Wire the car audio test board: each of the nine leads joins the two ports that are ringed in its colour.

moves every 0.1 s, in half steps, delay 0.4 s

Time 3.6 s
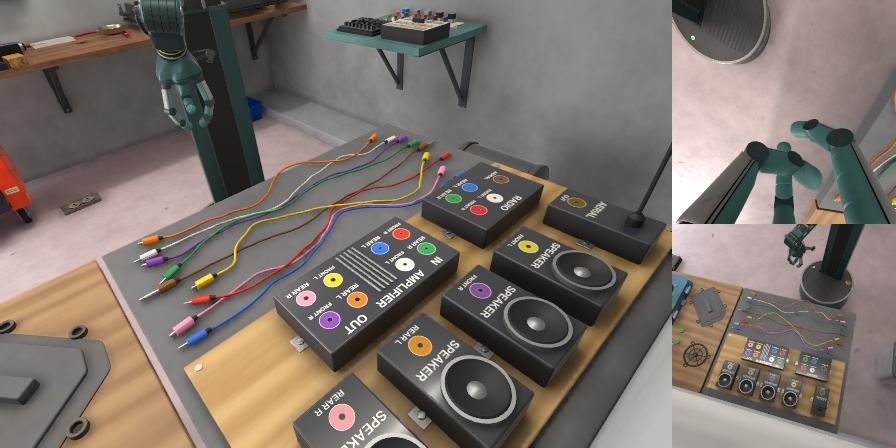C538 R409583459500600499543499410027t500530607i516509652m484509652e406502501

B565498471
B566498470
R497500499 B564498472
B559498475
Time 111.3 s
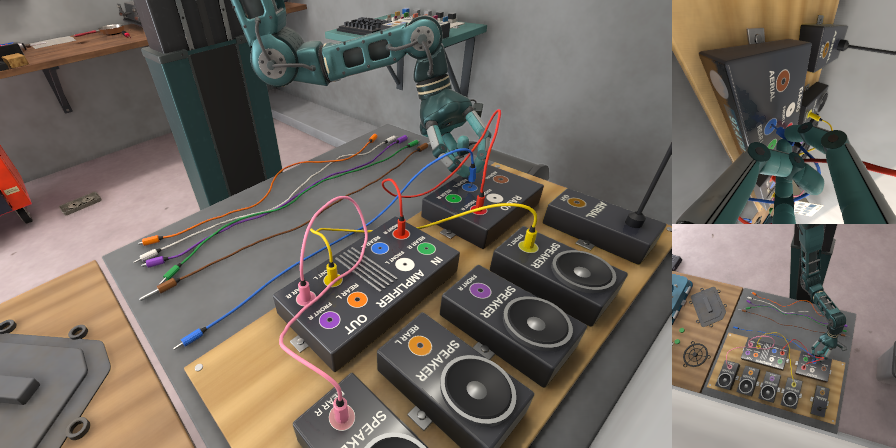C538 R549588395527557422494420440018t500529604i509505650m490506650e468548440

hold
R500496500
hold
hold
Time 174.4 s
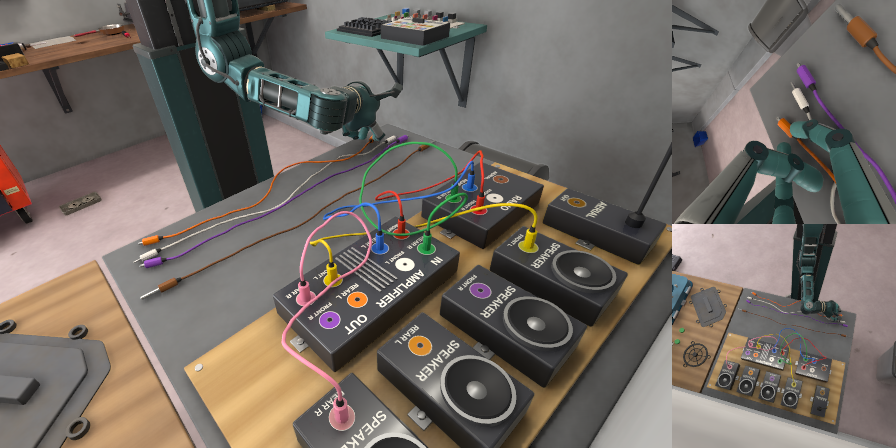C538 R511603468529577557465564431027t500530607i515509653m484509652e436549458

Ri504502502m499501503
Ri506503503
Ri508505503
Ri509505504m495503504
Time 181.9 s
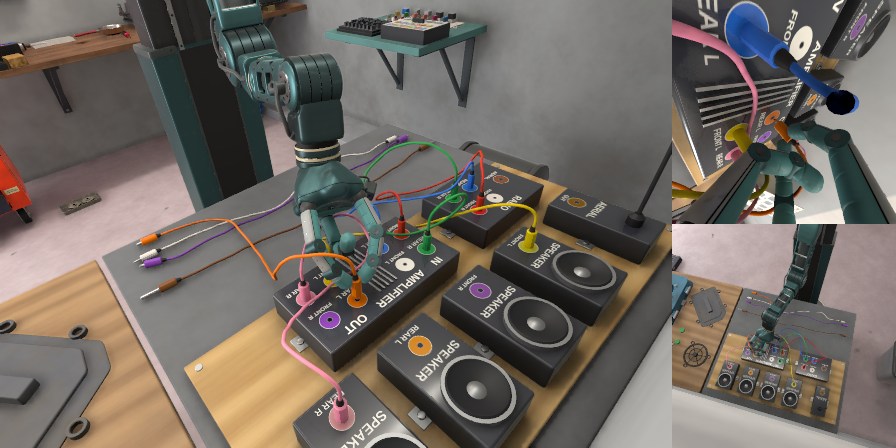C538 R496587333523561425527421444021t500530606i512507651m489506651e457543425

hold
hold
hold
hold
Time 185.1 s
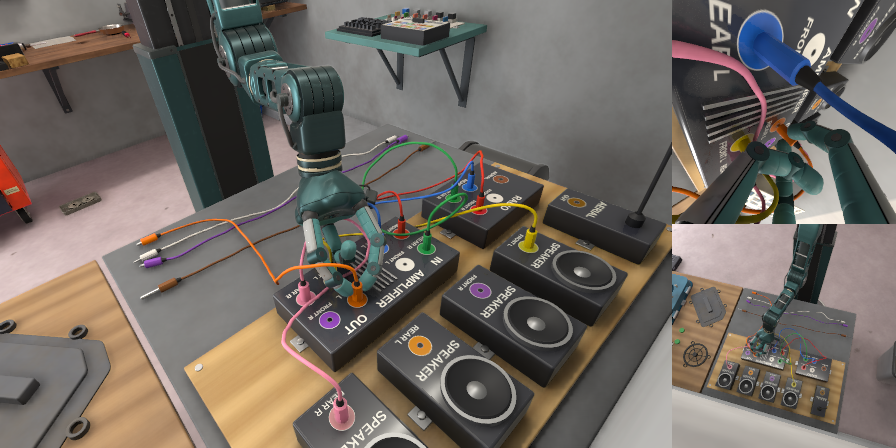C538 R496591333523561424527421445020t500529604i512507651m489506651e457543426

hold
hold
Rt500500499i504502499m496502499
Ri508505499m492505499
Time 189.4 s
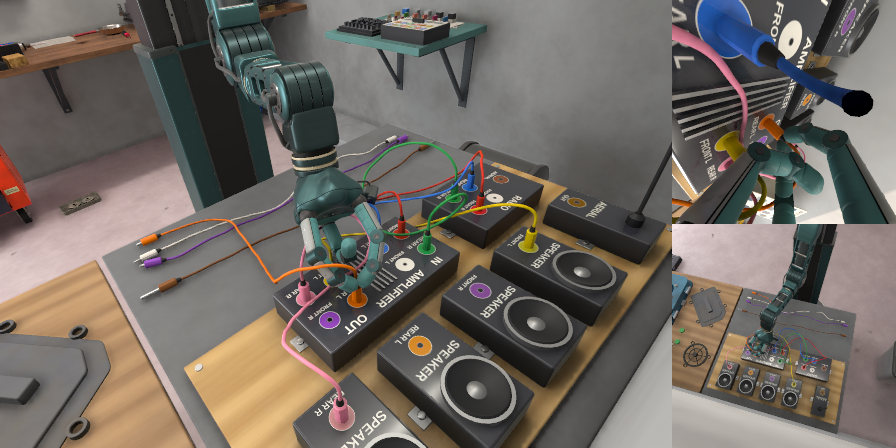C538 R497589331528558424520419446015t500529604i508505648m492505647e456543425

Rt500500503i501500499m499501499
Ri508504499m492504499
R496532508
Rt500500498i508505498m492505498
Ri509505499m492505500
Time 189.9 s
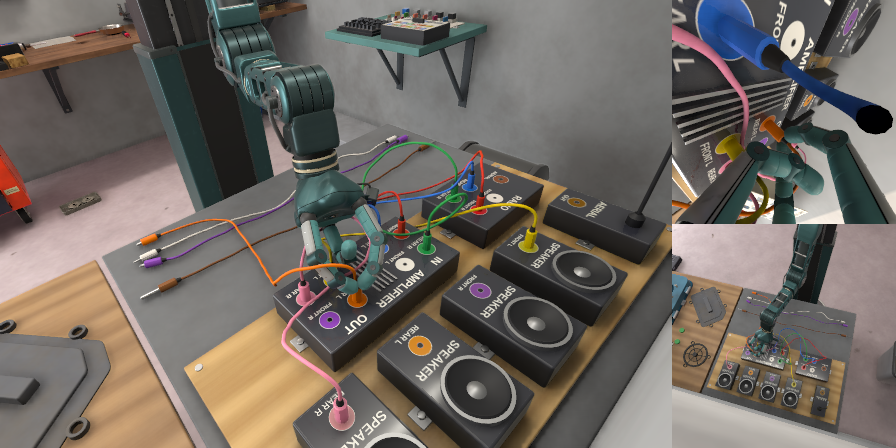C538 R497589331528558423520418446015t500529604i508505647m492505647e456543425

Ri504502503m497502503
Ri496498503m504497503
Ri492495502m508496502
Rt500500501i495497503m504498503
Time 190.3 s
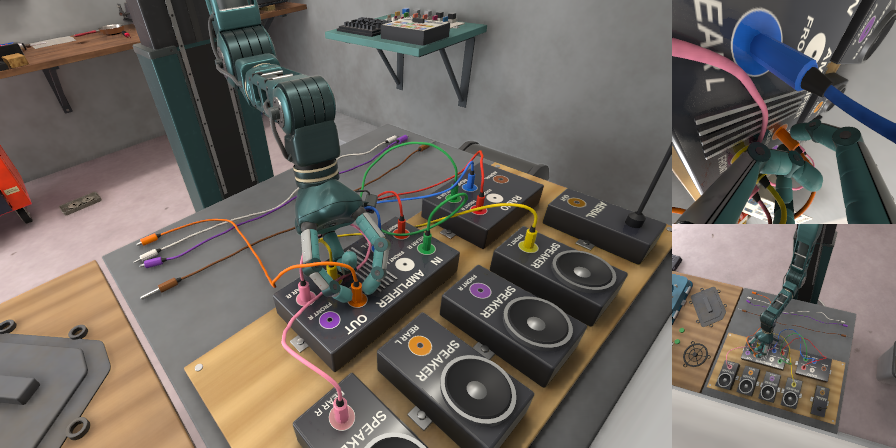C538 R497593332528561425521420443030t500529606i518510646m482510646e456543425

Ri499499502
Rt500500502i500500502
Ri500500501m500500501
hold
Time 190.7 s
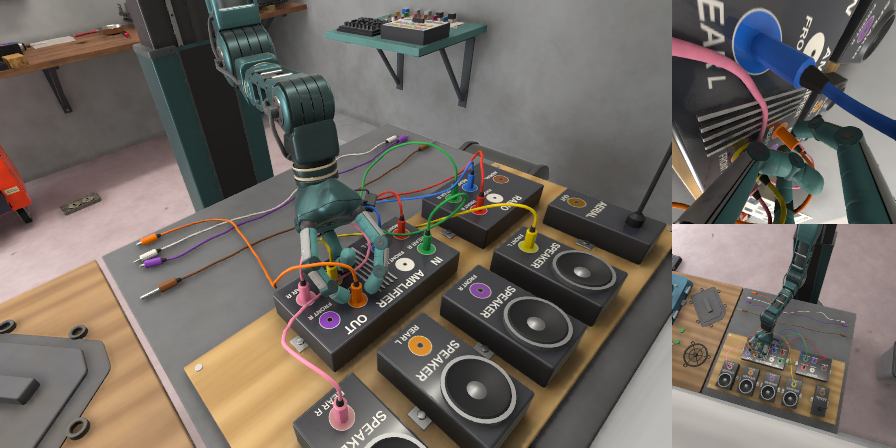C538 R496593332528560425521420443027t500529605i516509649m484509649e456543425

R499498503
R495488515
R496476531503500501500
R519462550512500504500
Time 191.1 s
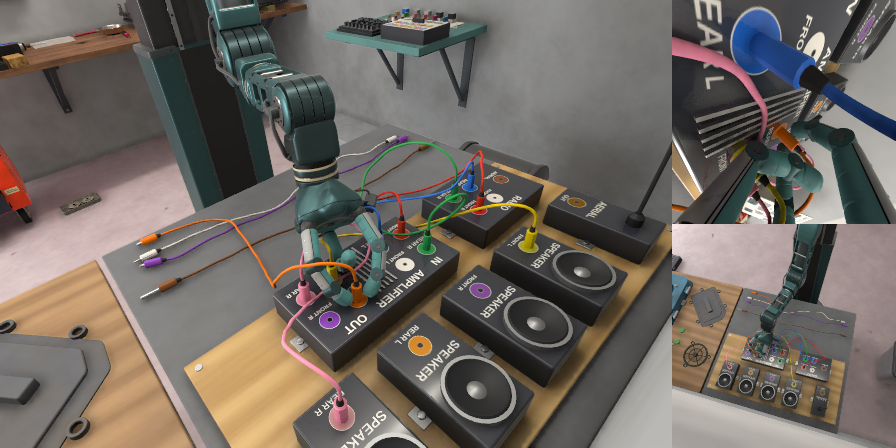C538 R496593332528560425521420443027t500529607i516509652m484509652e456543425

R542448561521498510500
R535430549509488521500
R509422528494478530500
R477434515484472537500
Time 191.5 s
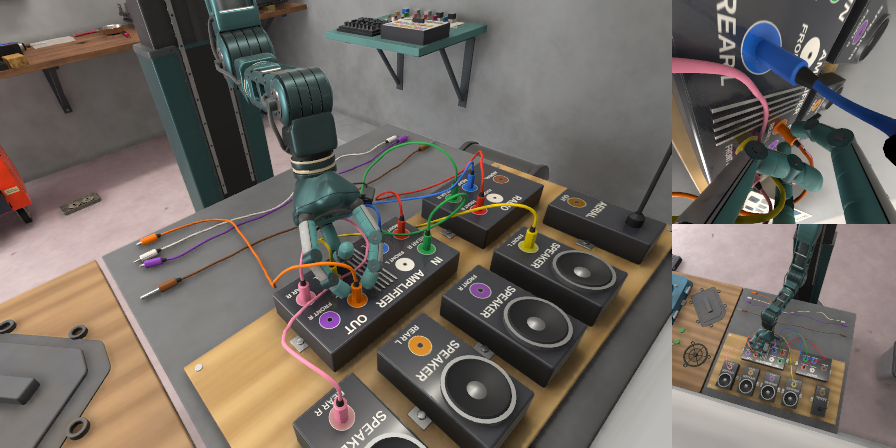C538 R496590335527561426521421443027t500529607i516509652m484509652e455544428

R452452510482470543500
R432470513483470547500
R423476517486472548500
R417480523490472550500
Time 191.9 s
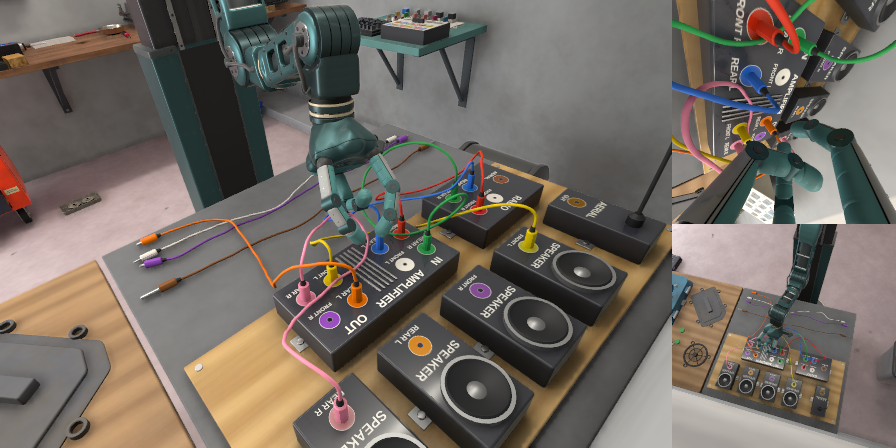C538 R501577346524569431537428441027t500529607i516509652m484509652e459543428

R413480528496474553500
R410484538502476554500
R407486544506476553500
R409494550512478552500
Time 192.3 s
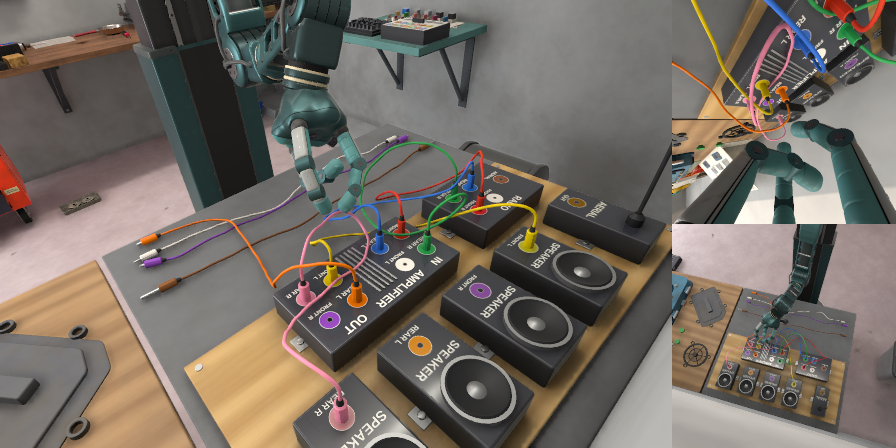C538 R486568349517567428573442464027t500529607i516509652m484509652e454546436

R409500555517480551500
R413510557520480552500
R416516558523482550500
R417524559527484549500
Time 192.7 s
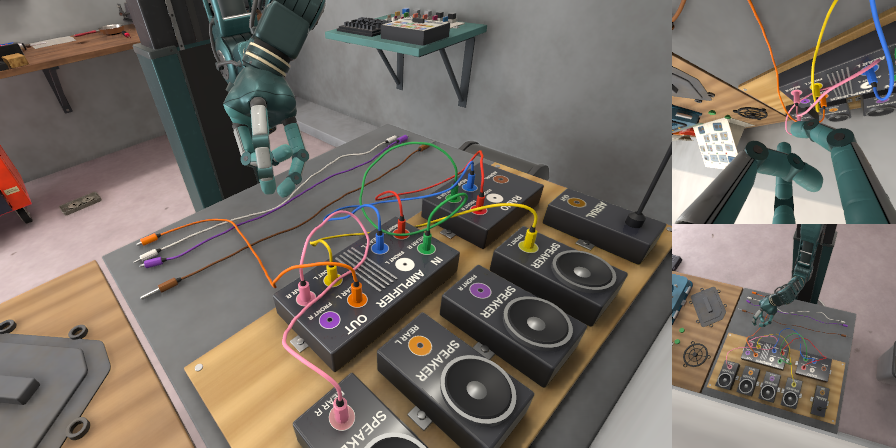C538 R466565358503572431595476479027t500529607i516509652m484509652e448548444

R419530558529486548500
R421536554532486546500
R423542550534488545500
R427552546535492546500
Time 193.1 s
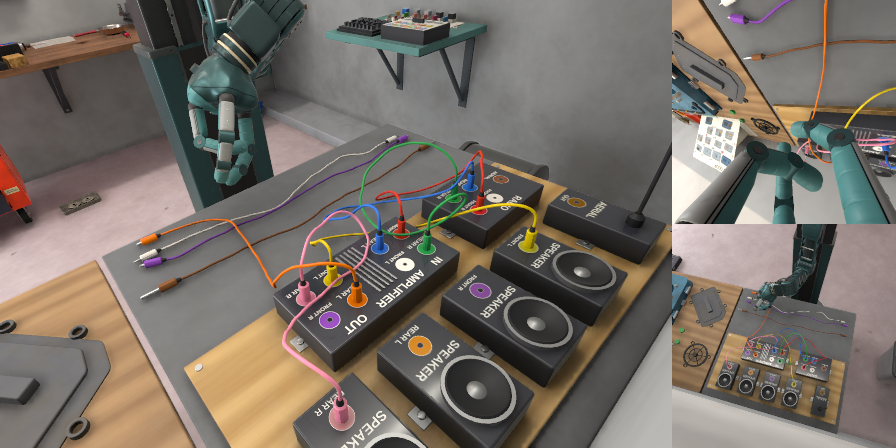C538 R449567368487579441599510491027t500529607i516509652m484509652e443549453

R431560541536494544500
R444564527531494537500
R457564514525496527500
R472550504517498518500
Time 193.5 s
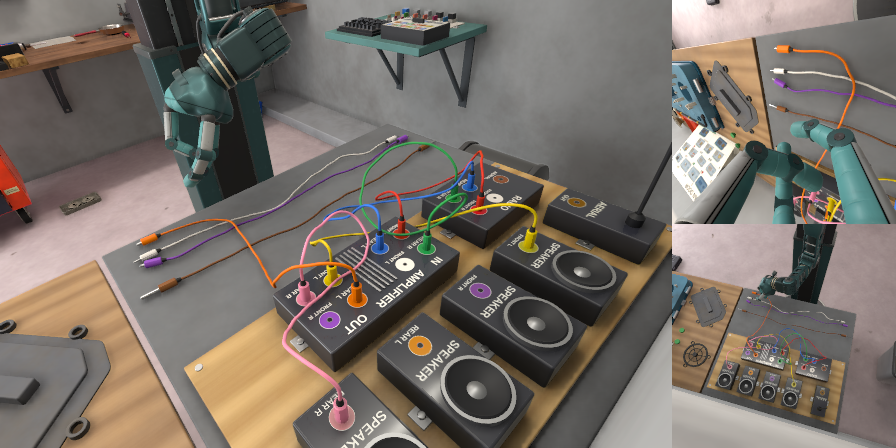C538 R429576382461583460588546509027t500529607i516509652m484509652e436548465

R484534501511498510500
R493520500505498504500
R497510499501500502500
hold
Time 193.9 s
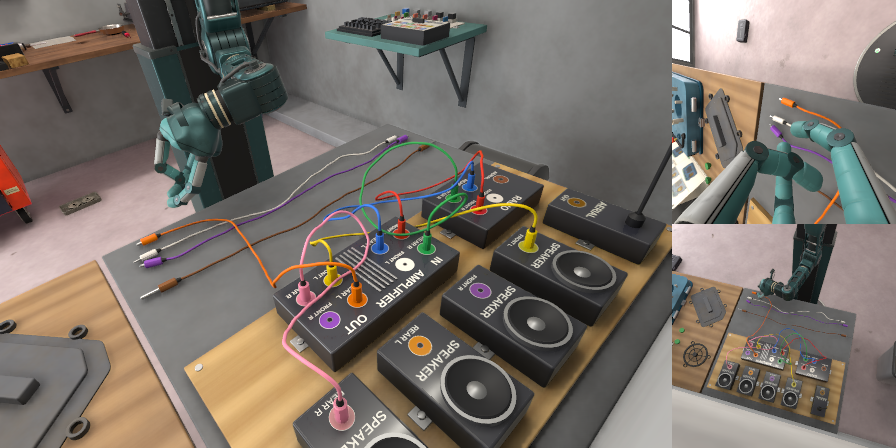C538 R417589388442578475574563524027t500529607i516509652m484509652e437548466

R500500500
hold
hold
R484510498500488500500
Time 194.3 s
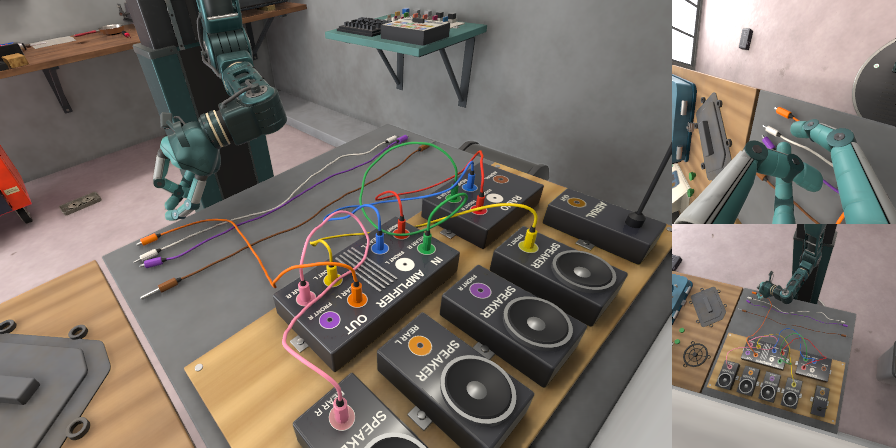C538 R415593388440576478572564527027t500529607i516509652m484509652e437548465

R472520497500478500500
R467524500500474500500
R467524498500474500500
R471528493500476500500
R476532489500482500500
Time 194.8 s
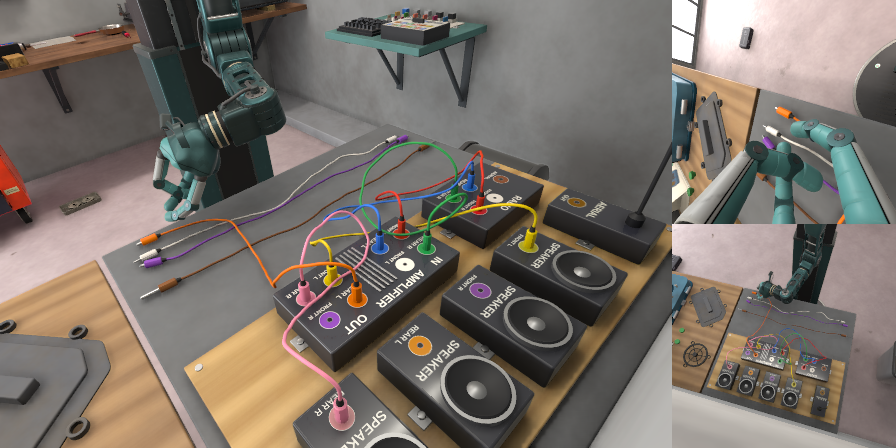C538 R414593387440577476571564529027t500529607i516509652m484509652e437548467

R483532489500490500500
R489526490
R494518494
R497512499
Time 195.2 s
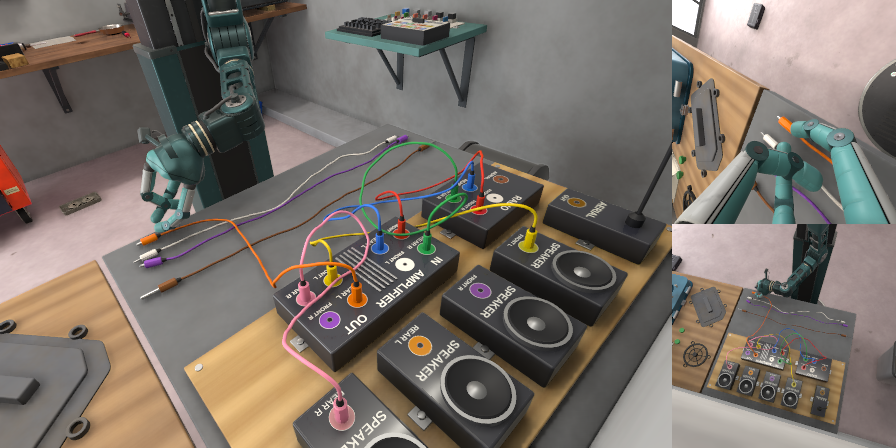C538 R407600386446577465564564543027t500529607i516509652m484509652e439546475

Ri500500501m500500501
Ri501501502m498501502
Ri503502503m497502503
Ri504502504m496503504
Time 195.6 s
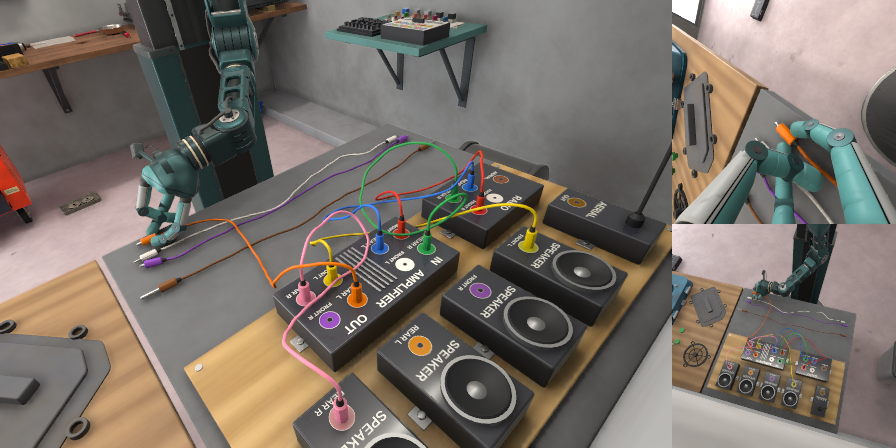C538 R405604384447577463562564545026t500529607i515509652m485509652e440547474

Ri506503504m494503504
Ri504502503m496503504
Ri483490490m517490490
R497510499
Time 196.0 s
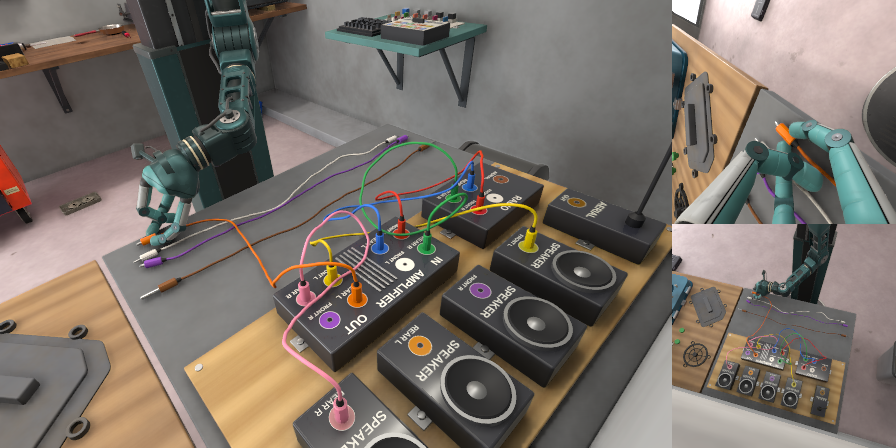C538 R405604384447576463562565544024t500529607i514508652m486508652e440547474

R497508499500500500500i485491491m514492491
Ri486493492m513493492
hold
hold
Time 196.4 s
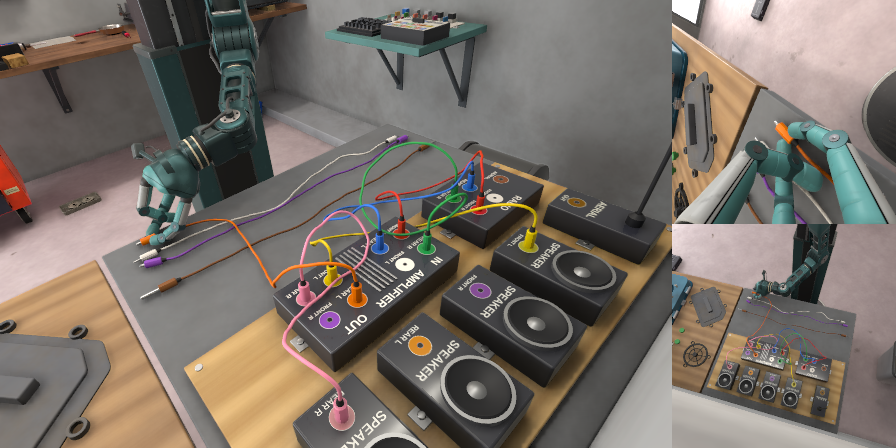C538 R405604384447577463562564545021t500529607i512507652m489507652e440547474

Rt500500498i487493493
hold
hold
hold
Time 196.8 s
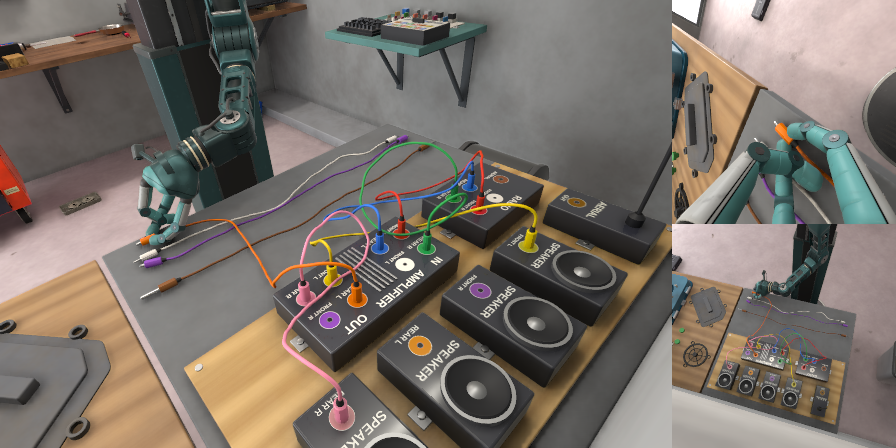C538 R405604384447576463562565544021t500529605i512507652m488507652e440547474

R499502498
R504488495496506493500
R510468489490512488500
R522442476481518479500
R537426461475522473500
R551420447471524467500
R560420439469524463500
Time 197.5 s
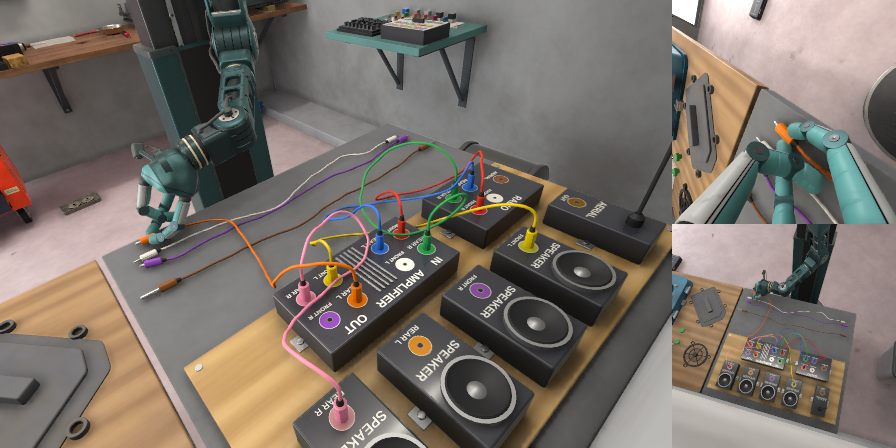C538 R406602383449577462567563539021t500529605i512507652m488507652e440547474

R567424434470522462500
R570430432471522464500
R575436432473522463500
R580442433475522462500
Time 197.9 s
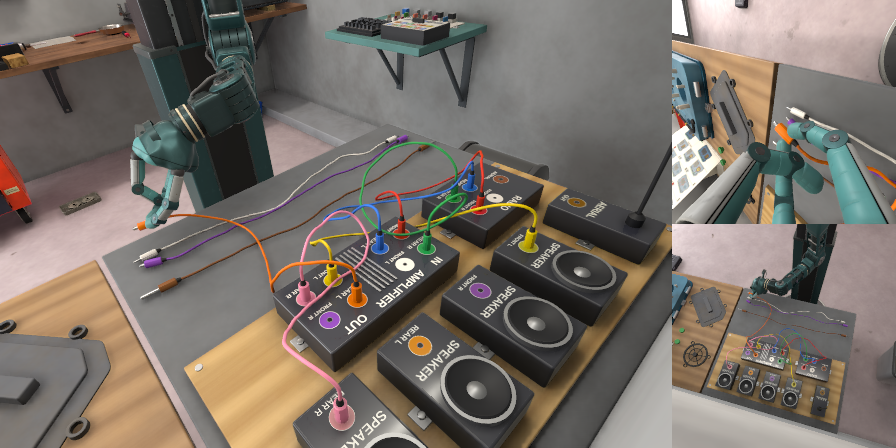C538 R416585373461579453585551515021t500529605i512507652m488507652e439548466

R585448432476522460500
R589456432476522460500
R594466431478522459500
R596474432483524459500
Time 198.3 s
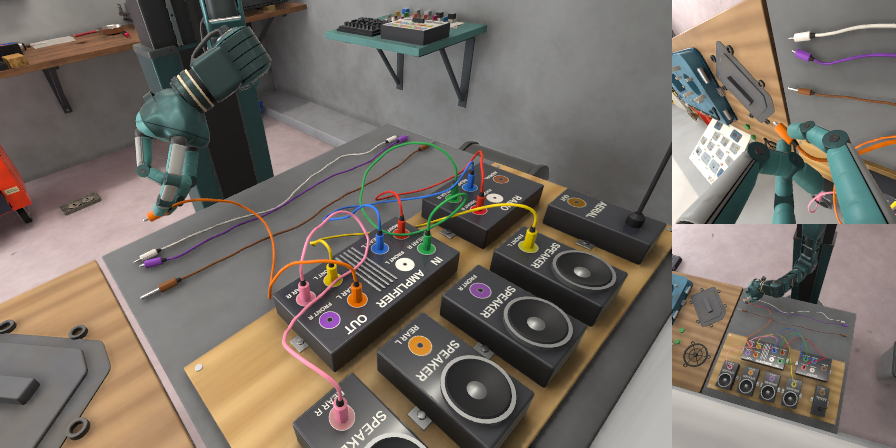C538 R430573360472578444595530494021t500529605i512507652m488507652e442549454

R599482435484524458500
R603488438486522457500
R605496441486522457500
R606502443489524457500
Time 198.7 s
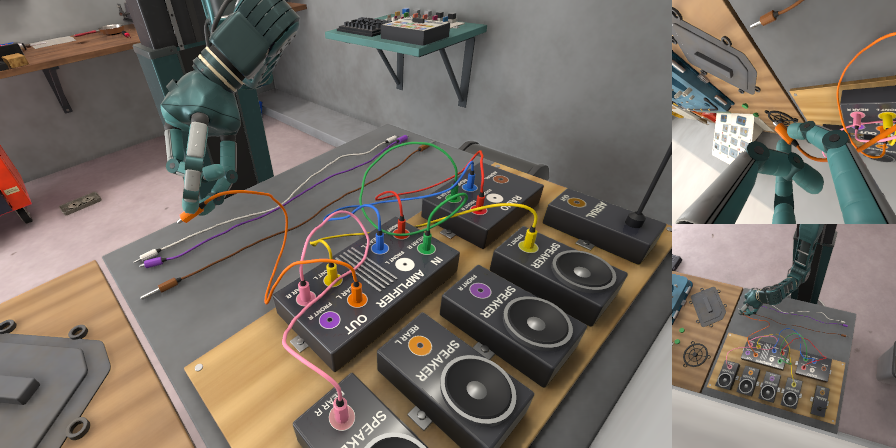C538 R450564345485574435597498475021t500529605i512507652m488507652e450547436

R606512447492526455500
R607520451493526452500
R603532456494526451500
R601542460496526450500
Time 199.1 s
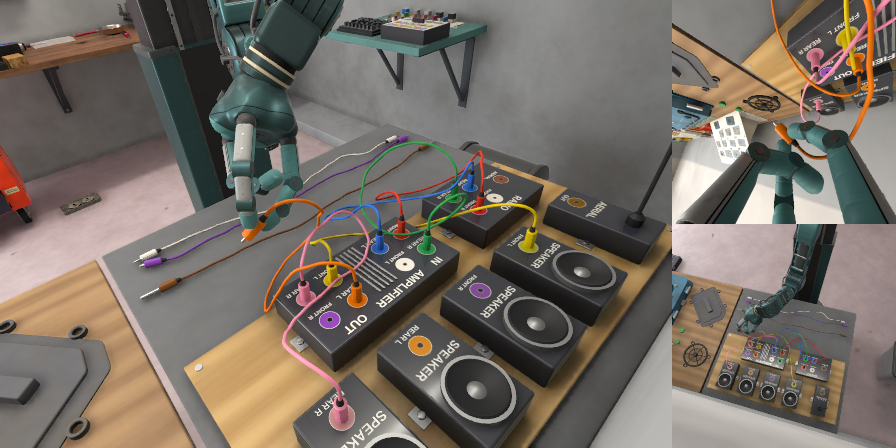C538 R475562330496570428583463459021t500529605i512507652m488507652e462539418

R592550468498526449500
R581556473498526449500
R561560479499524455500
R542558487500520464500
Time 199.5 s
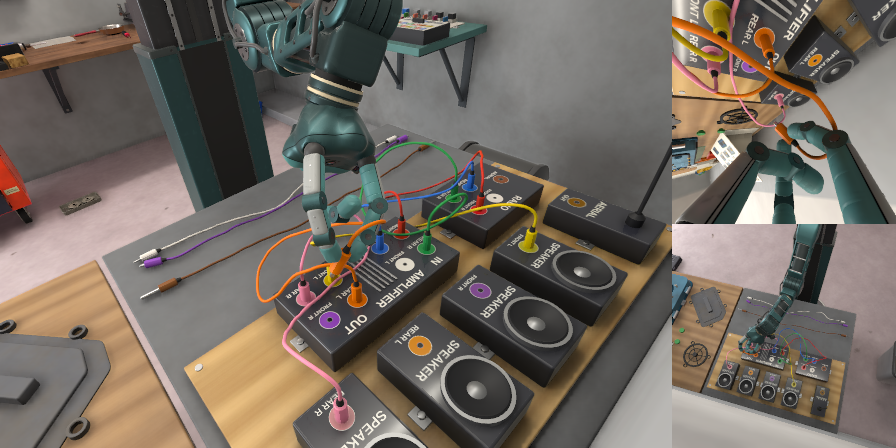C538 R495567322504567426560439448021t500529605i512507652m488507652e469532411

R522546493501514476500
R508532495499508484500
R501520497499504491500
R498512501499502496500
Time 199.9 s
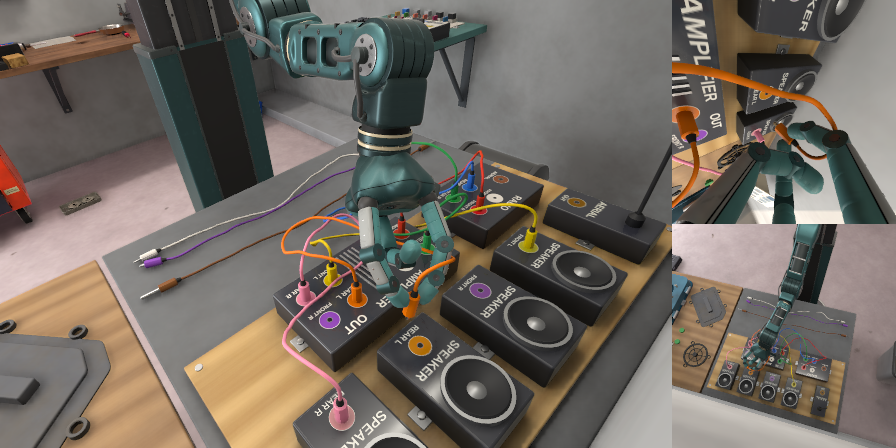C538 R512580316511564424523424440021t500529605i512507652m488507652e474526405

hold
hold
hold
hold
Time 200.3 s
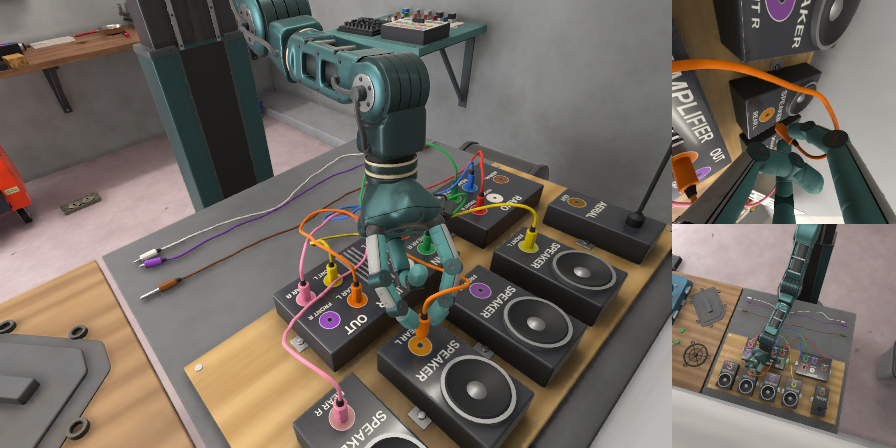C538 R513585316513562423514422439021t500529605i512507652m488507652e474526404

R500508500495500496500
R498516501491500494500
R498518501492500496500
R500512500
R500510500
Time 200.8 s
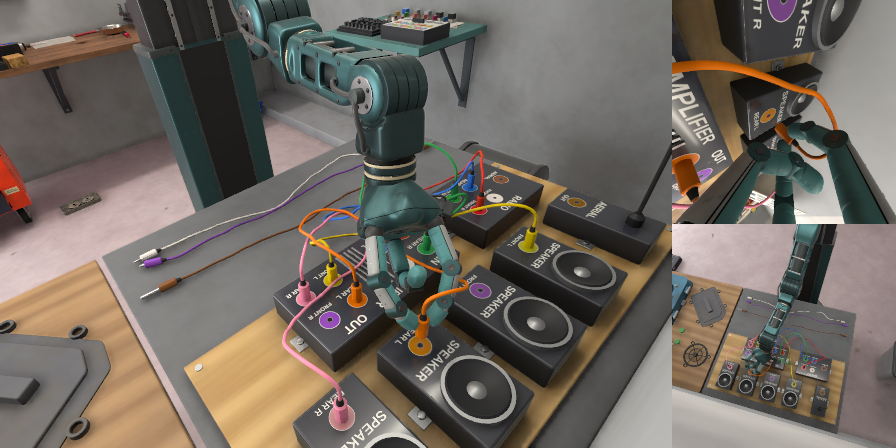C538 R514586315513561422513421440021t500529605i512507652m488507652e473526405

R500510500
hold
hold
hold
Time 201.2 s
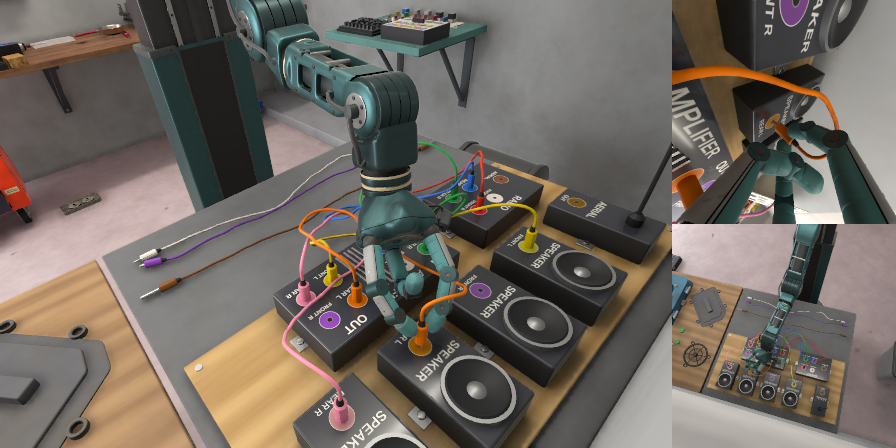C538 R513589316515558420511419443021t500529605i512507652m488507652e472528406

hold
hold
hold
R498510501
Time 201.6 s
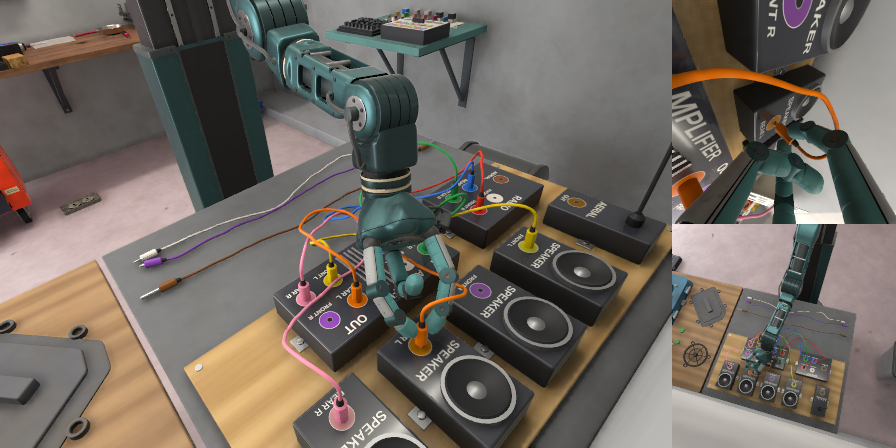C538 R513589316515558420511418443021t500529605i512507652m488507652e472528406

R498514501
R498520501
R498524501
R498520501
hold
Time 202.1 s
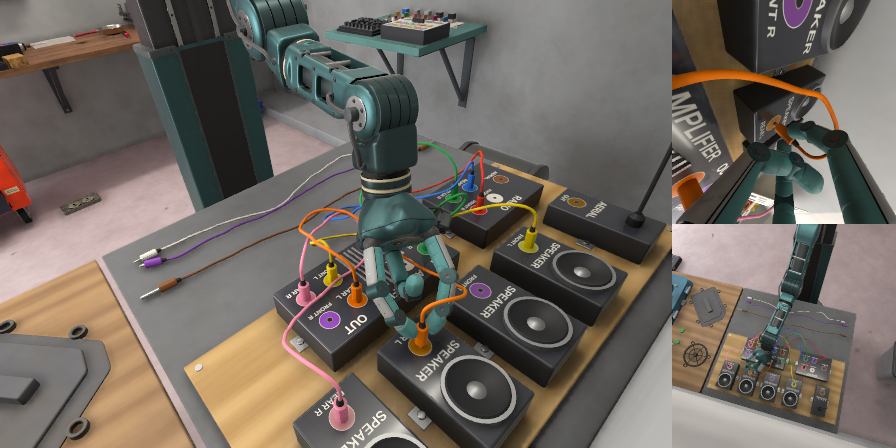C538 R513589316515557419511418444021t500529605i512507652m489507651e472528406

hold
hold
R498512501
R498516501
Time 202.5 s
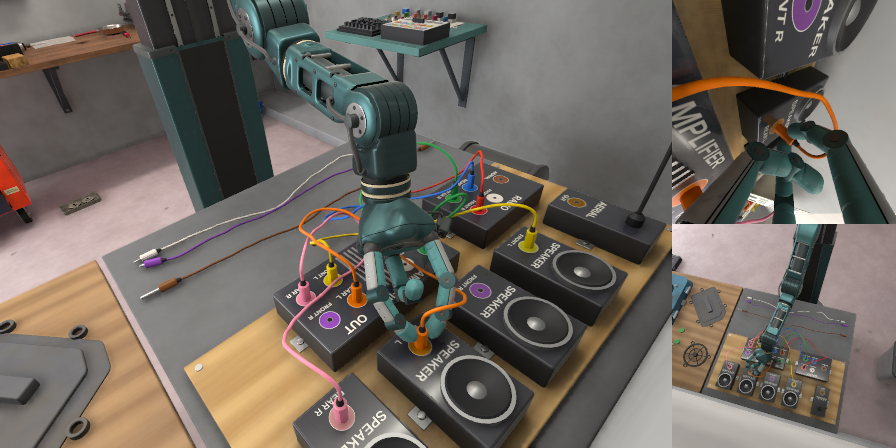C538 R513591316515557419511418444021t500529605i512507652m489507651e473527406

hold
R498516501
R498510501
R498504501
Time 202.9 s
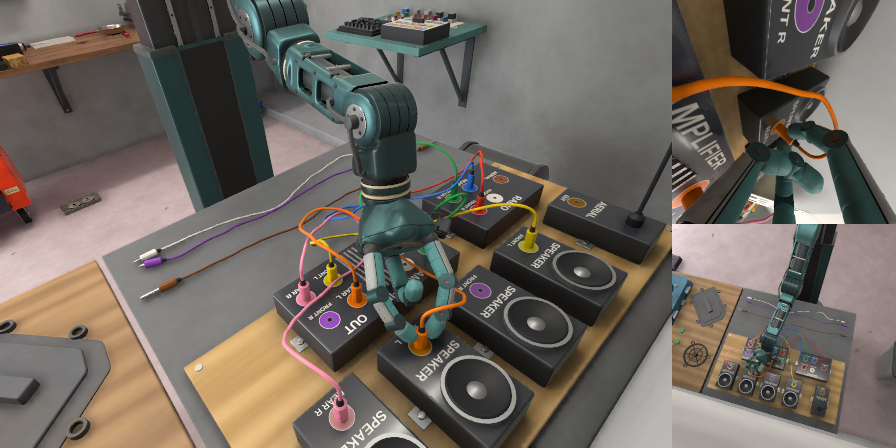C538 R513591316515557419511418444021t500529605i512507652m489507651e473527406

R498504501
hold
hold
hold
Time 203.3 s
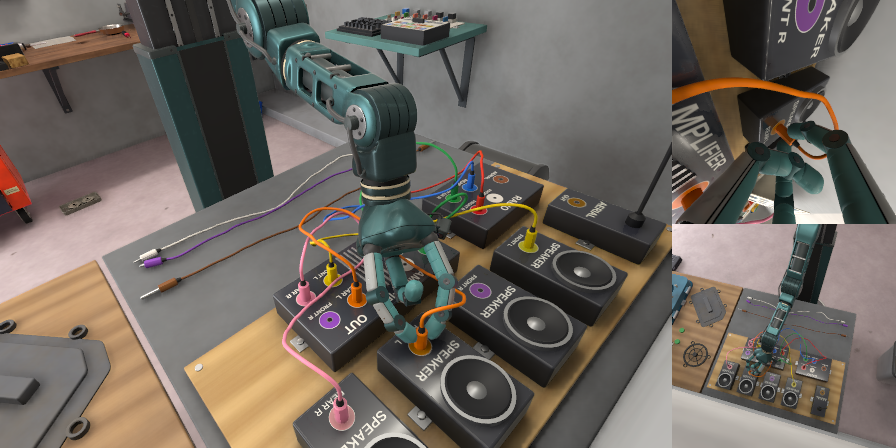C538 R513591316515557419511418444021t500529605i512507652m489507651e473527406

Rt500500502i504503500m496503500
Rt500500499i507504500m493504500
Ri508505499m492505499
Rm494503500
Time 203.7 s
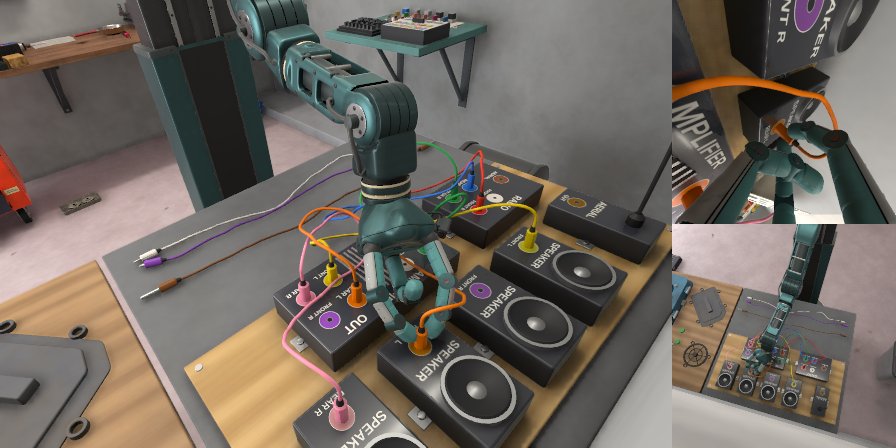C538 R513591316515558420511418443021t500529605i512507652m489507651e472527406

Ri500500501m500500501
Rt500500501i497498501m503498502
Ri496498501
Rt500500502i497498500
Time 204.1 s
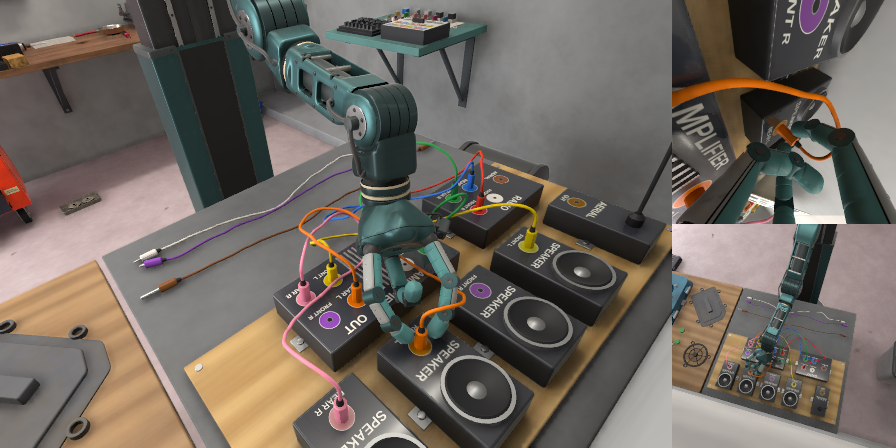C538 R513592316515558420511419443031t500529604i519511651m482510651e472527406

hold
hold
R497492514
R495480532
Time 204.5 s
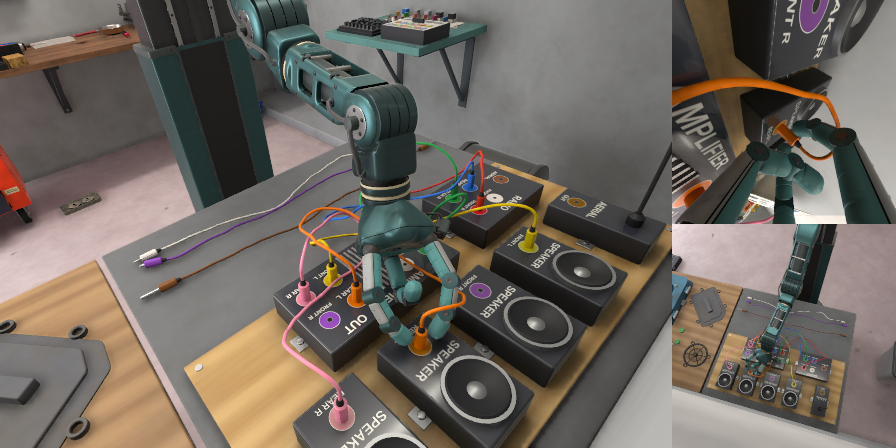C538 R513592316515558420511419443028t500529605i517510653m484509653e472527406

R498456556
R504430572
R502422573503502493500
R497424569511506483500
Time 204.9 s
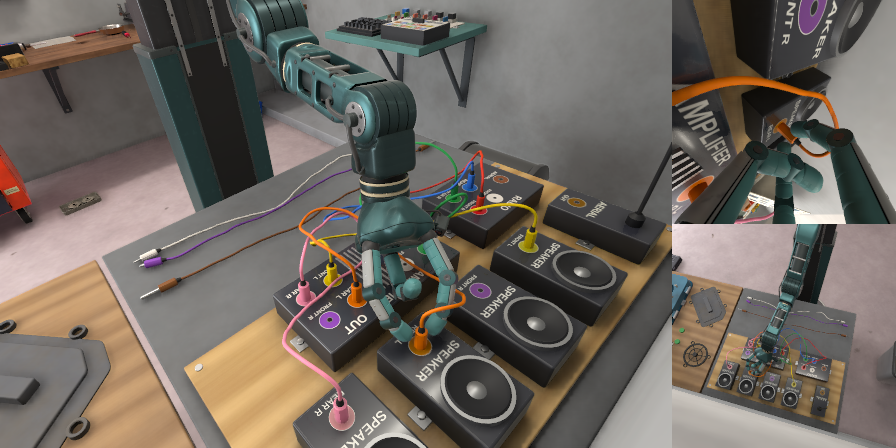C538 R513590319515558420511419443027t500529606i516509652m484509653e471531410

R494434575520508472500
R497446590527510465500
R499462604532512462500
R499474611534514461500
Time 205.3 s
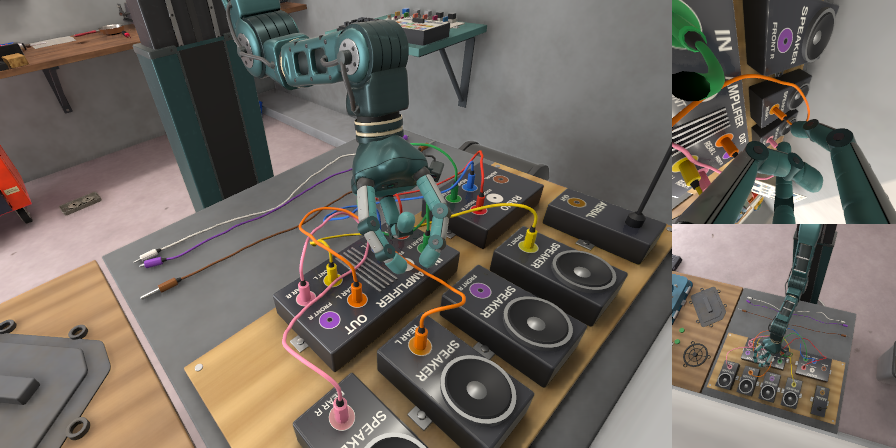C538 R513574334516560422506420440027t500529606i516509652m484509653e466539421

R498484614537514461500
R498490614539514465500
R495494613541516468500
R494498614545516470500
